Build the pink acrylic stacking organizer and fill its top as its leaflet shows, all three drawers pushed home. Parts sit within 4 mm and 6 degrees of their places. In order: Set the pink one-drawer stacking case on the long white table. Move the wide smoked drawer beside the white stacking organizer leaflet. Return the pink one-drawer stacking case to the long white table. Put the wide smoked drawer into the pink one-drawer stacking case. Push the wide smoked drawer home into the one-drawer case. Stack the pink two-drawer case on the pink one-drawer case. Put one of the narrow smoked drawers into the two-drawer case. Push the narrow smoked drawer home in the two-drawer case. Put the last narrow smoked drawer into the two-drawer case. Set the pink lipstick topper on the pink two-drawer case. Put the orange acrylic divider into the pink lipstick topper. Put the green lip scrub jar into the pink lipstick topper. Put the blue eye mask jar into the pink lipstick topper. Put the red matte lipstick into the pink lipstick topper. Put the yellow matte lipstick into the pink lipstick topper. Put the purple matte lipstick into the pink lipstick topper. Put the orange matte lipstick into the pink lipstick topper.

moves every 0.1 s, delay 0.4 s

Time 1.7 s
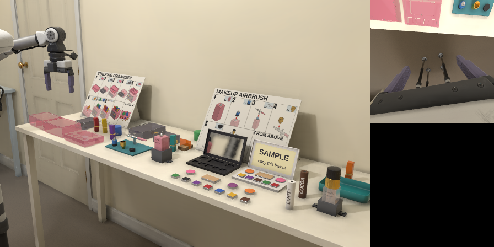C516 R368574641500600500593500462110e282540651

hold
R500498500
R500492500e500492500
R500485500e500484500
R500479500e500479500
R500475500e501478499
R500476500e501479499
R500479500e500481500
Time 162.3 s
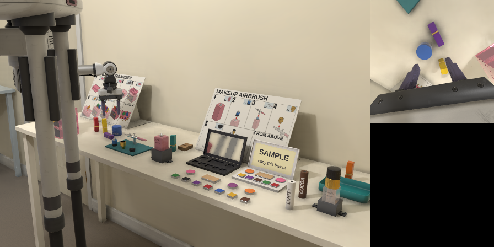C516 R410619705499600501407499463062e328560669

R500500500
hold
R499501500
R499508501
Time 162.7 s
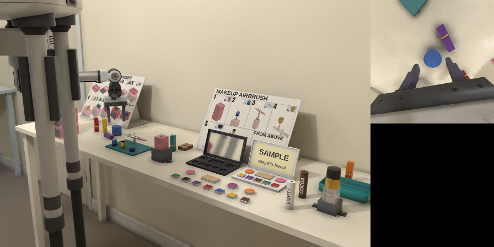C516 R413625705500600500407500464062e330563669

R499515501
R499517501
R499517500
R500516500
R500514500
R500508500
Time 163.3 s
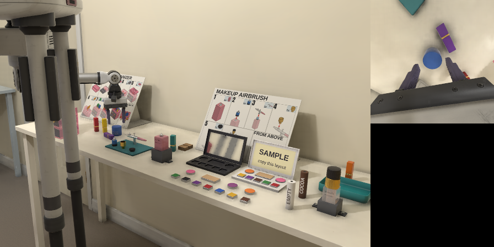C516 R413629705500600500407500464062e330566669

hold
hold
R500500500499500500460
R500500500499500500460
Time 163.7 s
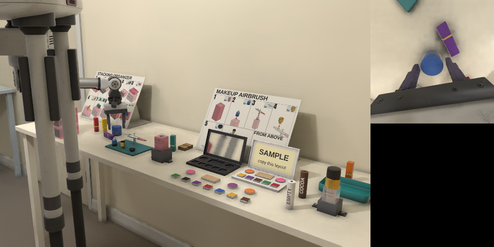C516 R413635705500600500407500464062e331568669

R500500500500500500460
hold
R500500500500500500460
R500500500500500500490
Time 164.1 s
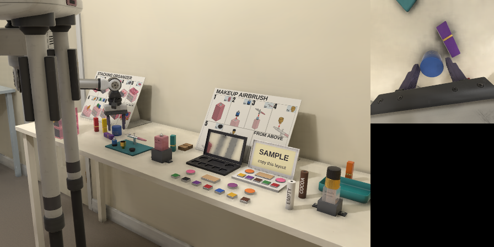C516 R413635705500600499407500464062e331568669

R500500500500500500490
R500500500500500500490
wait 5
R500484500
R500468500
R499464500
R499470500
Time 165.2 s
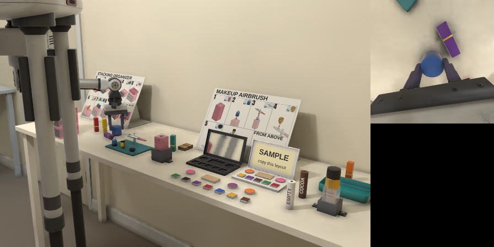C516 R413635705500600500407500464049e331568669

R499482501
hold
hold
hold
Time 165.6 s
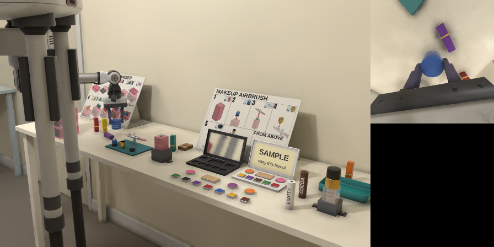C516 R412623705500600500407500464049e330562669

R497486500
R492472500500499500500
R480467500500495500500e482487494
R467469499500492500500e473490489
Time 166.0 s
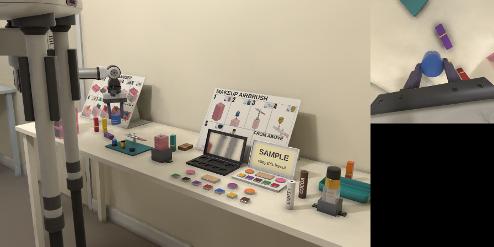C516 R412620705500600499407500464049e330561669

R457474500500490500500
R452480500500489500500
R451483499500488500500
R451483499500488500500
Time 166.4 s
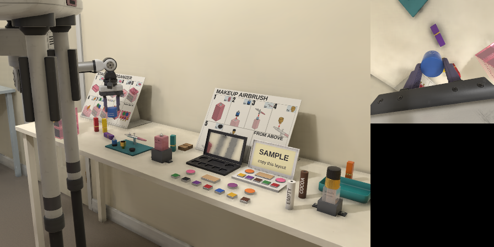C516 R404608705500600500409500458049e322556667

R451483500500488501500
R451483500499488501500
R451483500500488500500
R451484500500488500500e473480471
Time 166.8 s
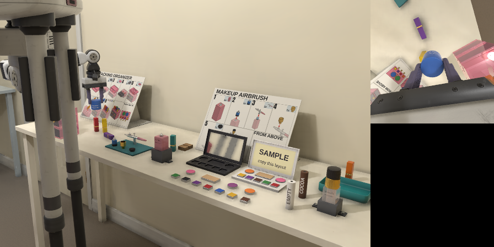C516 R383599704501600501418501443049e306552657

R452486500500489500500e476478471
R457490500500490500500e480490475
R471502500500493500500
R485513500500496501500
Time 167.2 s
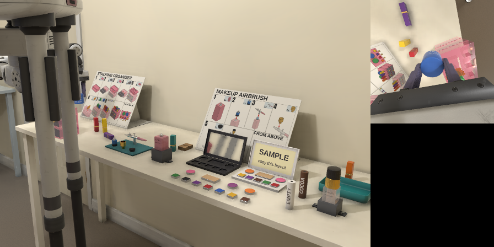C516 R361592704500600501430501429049e294546645

R495512500
R499504500500500500500
R500500500
hold
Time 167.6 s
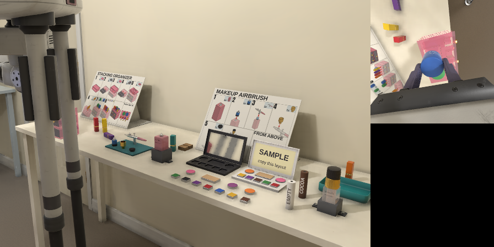C516 R348592704500600501438501421049e287545637

hold
R501502501
R501505501499499500500
R500508500
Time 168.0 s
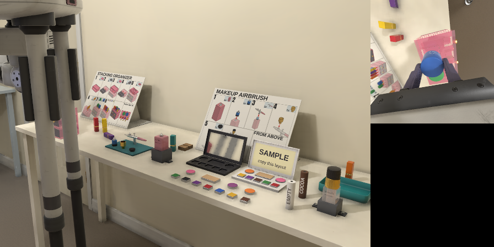C516 R347594704500600501438501421049e287546637

R500509500
R500509500
R500509500
R500510500
R500512500
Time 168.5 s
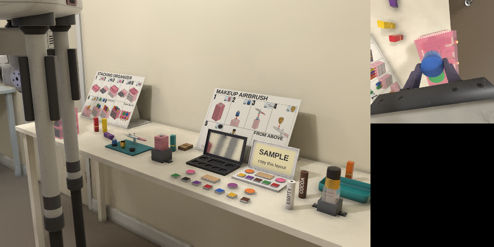C516 R348596704500600500439500421049e287547638

R500513500
R500513500
R500508500
hold
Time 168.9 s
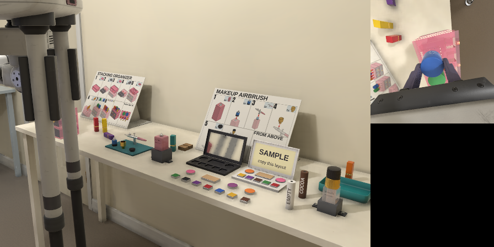C516 R348601704500600500439500421049e287549638

hold
R500500500500500500513
hold
hold
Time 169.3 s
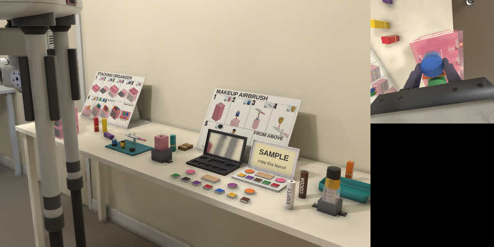C516 R348605704500600500439500421049e287551638

hold
hold
hold
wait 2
R500488500
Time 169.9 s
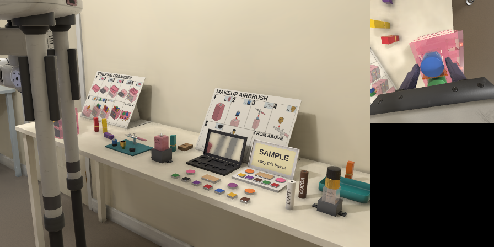C516 R348605704500600500439500421062e287551638

R501477500500500500497
R504472502500502500500
R510476504500504500500
R524489510500508500500
R537504516500512500500
R543512519500514500481e529507532
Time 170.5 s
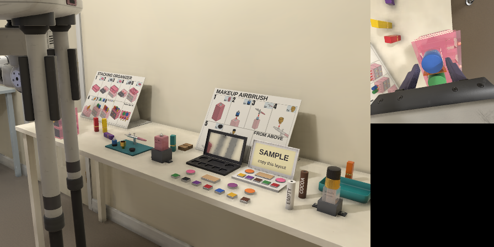C516 R348600704500600500439500421062e287548638

R543516518501514500477e531510531
R540521516501513500500
R536527515501512500500
R531533513500510500500
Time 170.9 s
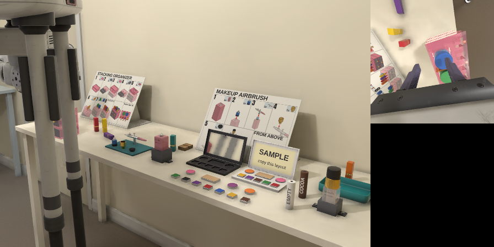C516 R360596710500600500428500430052e297546649

R525534510500508500500
R515529506501505499500
R507522503501502499500
R502512501
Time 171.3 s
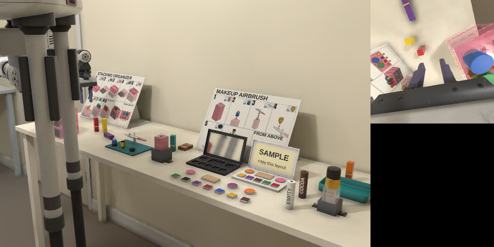C516 R375604716500600500417500444036e307550658

hold
hold
R500499500
hold
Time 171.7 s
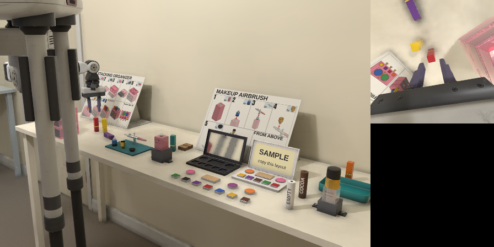C516 R382617719500600500413500451036e313556662

hold
R501508501500499501500
R501516501
R501520500
R500519500
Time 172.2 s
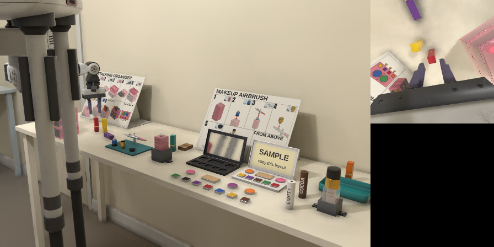C516 R383617719500600500413500451036e313556662

R500517500500499500500
R500514500
R500509500
hold
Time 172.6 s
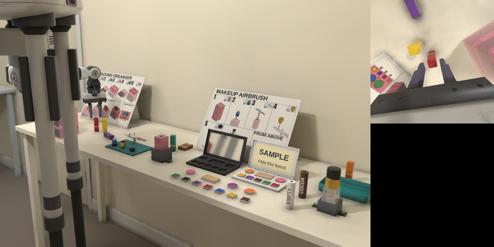C516 R383625720499600500413500450036e314560662

hold
hold
R500499500500500500464
hold
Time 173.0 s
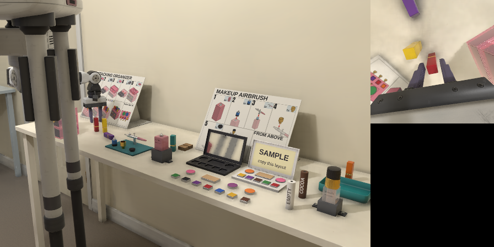C516 R383629719499600500414499449036e314562662

R500500500
hold
hold
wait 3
R500484500
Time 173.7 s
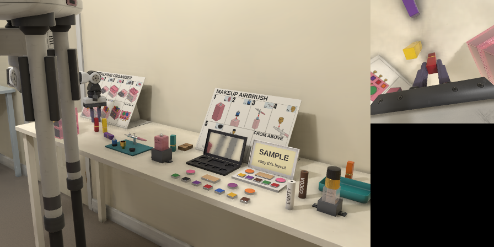C516 R383629720499600500414499449020e314562662

R499469500
R499464500
R500470500
R500483500
R500494500
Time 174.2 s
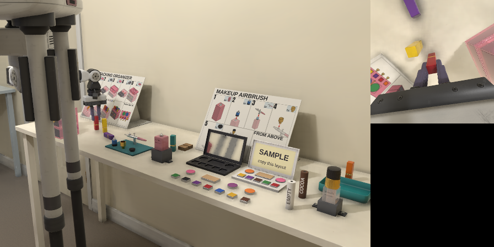C516 R383622720499600500414500449020e314558662

hold
hold
R498486500e498497501
R496471499
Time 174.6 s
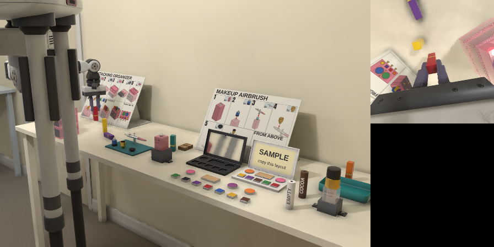C516 R383614720499600500414499449020e314554662

R490460496500498500500
R483455494500497501500
R476456492500495500500
R471460490499494500500
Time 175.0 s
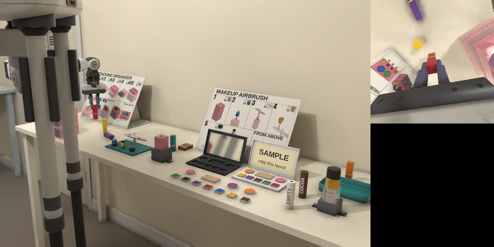C516 R382608719499600500414500449020e313552662

R464466488499493500500
R459474487500492500500
R455485485500490500500e470488470
R453495484499490500500e470486466
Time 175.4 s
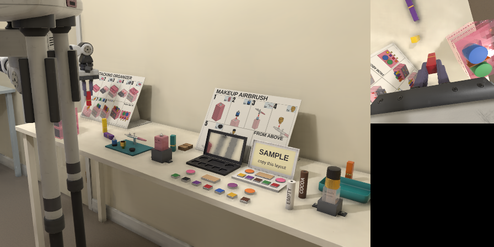C516 R372589716499600500418500443020e306542656

R451502484499490500500e471491464
R452505484500490500500e473500464
R454508485500491500500e476506466
R459511486500492500500
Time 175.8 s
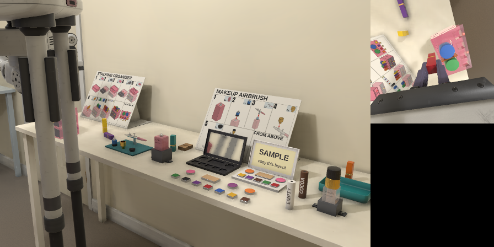C516 R356582710500600500425500434020e296538647

R473516491500494500500
R487519496
R496513499
hold
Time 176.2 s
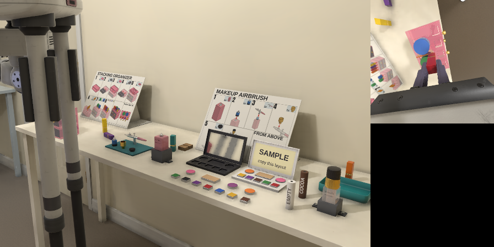C516 R333585702500600500436500423020e283538628

hold
R500503500500499500500
R500506500
R501507500
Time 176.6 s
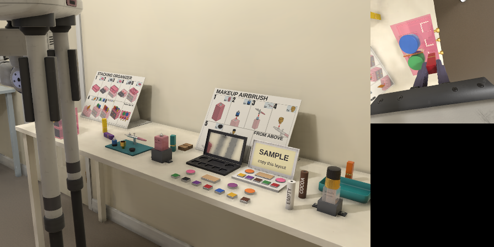C516 R330590701500600500438500421020e281540626

R501508499
R500510500
R500511500
R500512500
R500511500
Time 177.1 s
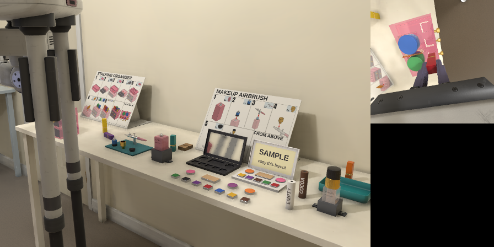C516 R330593701500600500439500421020e281542626

R500507500
hold
hold
R500501500500499500513
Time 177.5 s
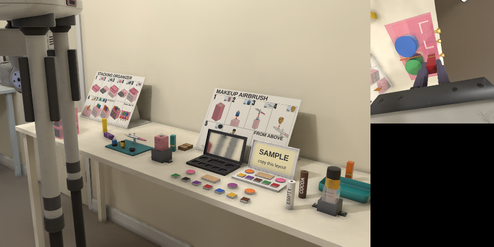C516 R330598701500600500439500421020e280544626

hold
hold
hold
hold
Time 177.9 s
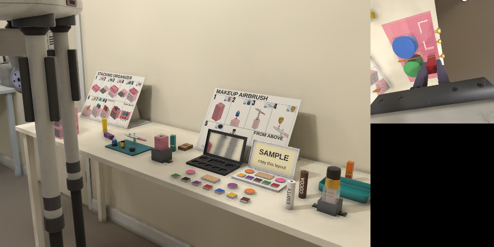C516 R330599701500600500439500421020e280544626

hold
R500487500
R501475500
R504470501500501500500
R510474502499503500500
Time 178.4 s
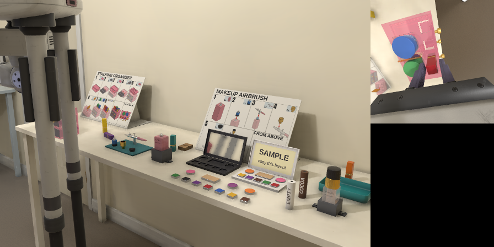C516 R330599701500600500439500420033e280544626

R525492505499505500500
R539511508500507500500
R547521509500509500500e518512531
R547521510500509500500
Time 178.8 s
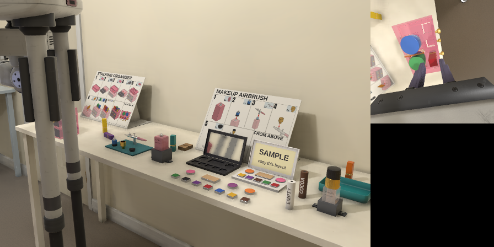C516 R332588701500600500438500422033e282538627

R547521510500509500500
R547521509500509500503
R547521509500509499500
R546520509501509500500
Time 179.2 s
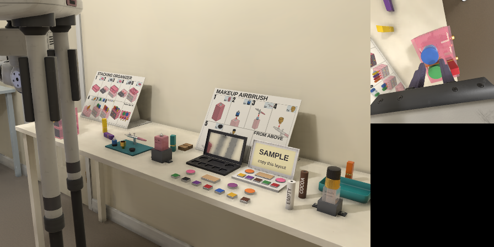C516 R351594706500600499429499430033e290542640

R547520509501509500500
R547520509500509499500
R545520509500509499500e533515524
R541520509500508500500
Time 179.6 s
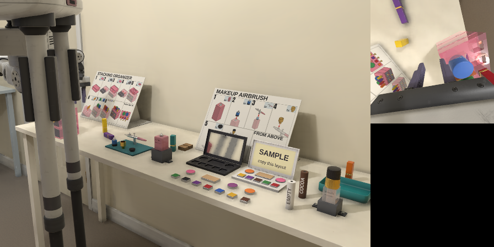C516 R371604710499600500420499440036e302545653

R529520506501506500500
R516519503
R505512501
hold
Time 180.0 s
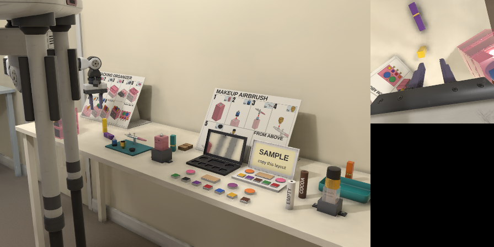C516 R391612714499600499413499451036e317551664

hold
hold
R500507500500501500500
R501515499500502500500
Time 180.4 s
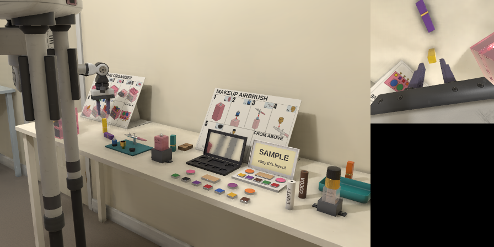C516 R395618715500600500411500454036e320553666

R501519499
R500518500
R500516500
R500514500
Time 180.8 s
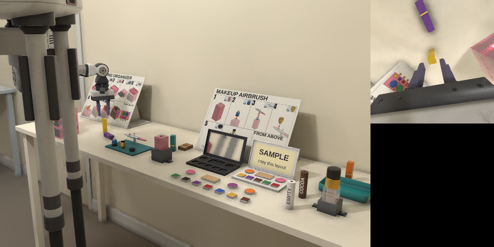C516 R395621715500600500411500455036e320555666

R500508500
hold
R500500500
hold
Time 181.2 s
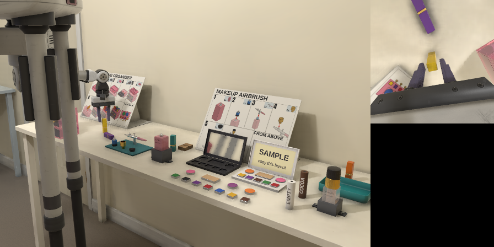C516 R395628715500600500411500455036e320558666

R500500500500500500464
hold
hold
hold
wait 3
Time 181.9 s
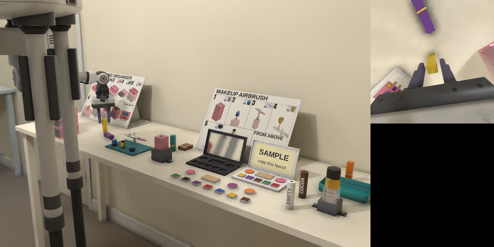C516 R395629715500600500411500455036e320559666

hold
R500484500
R500469500
R499464500
R499470500
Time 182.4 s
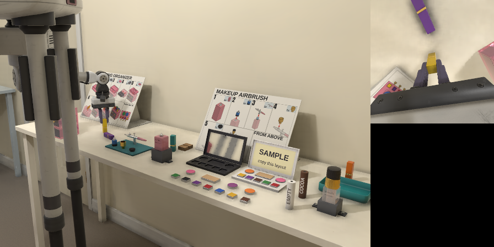C516 R395629715500600500411500455020e320559666

R500483500
R501494500
hold
hold
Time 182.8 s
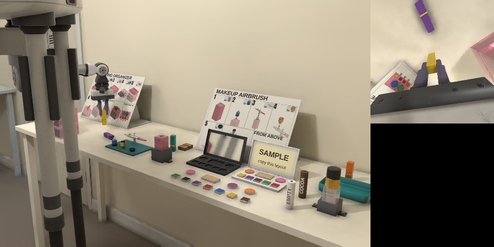C516 R395615715500600500411500455020e319552666

R497485499
R493469497500499500500
R484460492500496500500
R475458487500493500500
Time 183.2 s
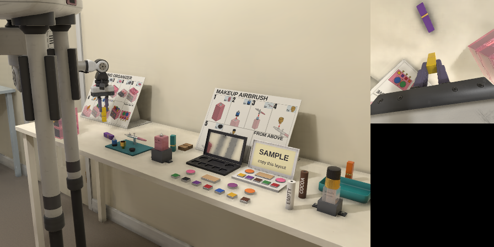C516 R395614715500600500411500455020e320551666

R466462483499491500500e470484479
R460469480499490500500e467489475
R455478478499489500500
R452485476500488501500
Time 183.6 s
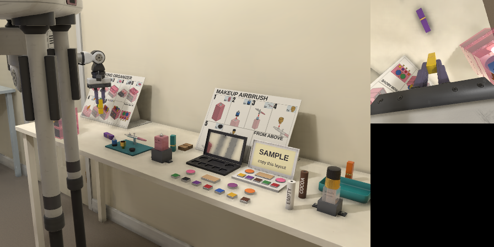C516 R389598711500600501413500450020e313542662

R451490475500487501500
R451493475499487500500
R452497476499488500500
R455500478499489500500
